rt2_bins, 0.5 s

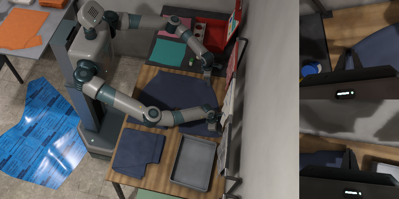R 900 -184 819, 47 0 -88, 0 -100 0, 3. L 784 198 816, 21 -1 -98, 1 -100 1, 23. Base. Camera 670 -1045 2436, -14 52 -84, 97 23 -2

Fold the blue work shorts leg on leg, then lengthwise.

0 128 128 128 128 128 128 255 128 122 128 127 128 128 234 128 128 128
